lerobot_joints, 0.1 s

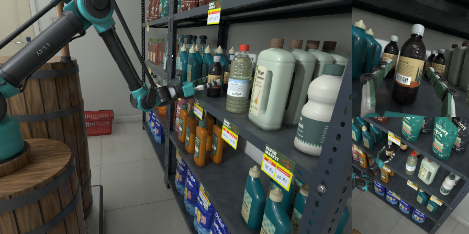R joints -111 50 152 -128 29 -56, 0 795 951, 5 95 30, 100 -6 0, 94. Camera 937 311 1130, -89 29 -34, 29 95 4
{"j1.pos": -110.7, "j2.pos": 50.5, "j3.pos": 151.6, "j4.pos": -128.1, "j5.pos": 29.3, "j6.pos": -55.7, "grip.pos": 81}

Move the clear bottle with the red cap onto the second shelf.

{"j1.pos": -112.4, "j2.pos": 44.4, "j3.pos": 152.8, "j4.pos": -115.3, "j5.pos": 28.1, "j6.pos": -67.5, "grip.pos": 84}
